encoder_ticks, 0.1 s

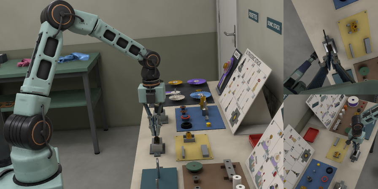R joints -45 27 -31 106 18 53 120, 469 162 84, 0 0 -100, 91 -41 0, 3. Torso joints 273. Base. Camera 131 -1048 646, 23 92 -31, 96 -27 -10
1534,2353,1690,3249,2247,2646,3409,3,273,0,0,2048

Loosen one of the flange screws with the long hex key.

1534,2354,1691,3250,2248,2644,3407,0,273,0,0,2048
